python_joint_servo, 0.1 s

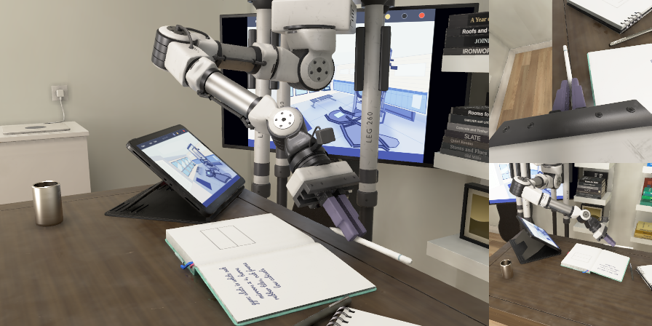R joints 52 100 -112 121 -134 22 51, 754 165 44, 50 59 -63, 76 -65 0, 7. Torso joints 563. Camera 1479 211 308, -93 -29 -21, -30 96 0
arm.servo_j([0.901, 1.740, -1.952, 2.115, -2.339, 0.384, 0.895])
arm.gripper.move(0.007)
torso.move(0.563)

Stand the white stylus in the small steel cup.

arm.servo_j([0.903, 1.789, -1.931, 2.128, -2.287, 0.374, 0.892])
arm.gripper.move(0.000)
